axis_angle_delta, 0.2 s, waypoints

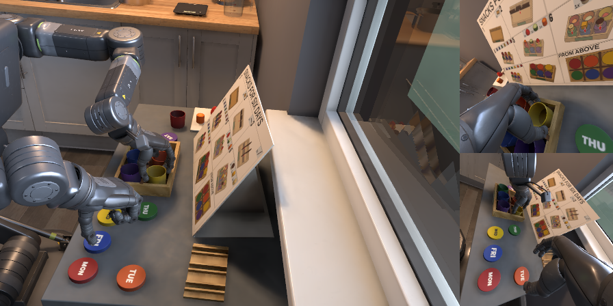R 442 -346 141, 0 0 -100, 64 77 0, 62, tips 15 8 124, 24 85 126, 6 85 126, -10 40 66, -21 39 59. L 489 -66 53, 2 0 -100, -75 -67 -2, 48, tips 15 -14 124, 24 -76 126, 6 -77 125, -10 -43 56, -22 -42 51. Base. Camera 597 -821 641, 8 82 -56, 100 -5 8

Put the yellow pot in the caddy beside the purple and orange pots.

right position: 0.0 0.0 0.0; thumb: 0.0 -0.1 0.0; index: 0.0 0.0 0.0; middle: 0.0 0.0 0.0; ring: 0.0 0.0 0.0; little: 0.0 0.0 -0.1
left position: 0.0 0.0 0.0; gripper: 5.2; thumb: 0.0 0.2 0.0; index: 0.0 -0.3 0.0; middle: 0.0 -0.3 0.0; ring: 0.0 0.0 0.0; little: 0.1 0.1 0.1
base: 0.0 0.0 0.0
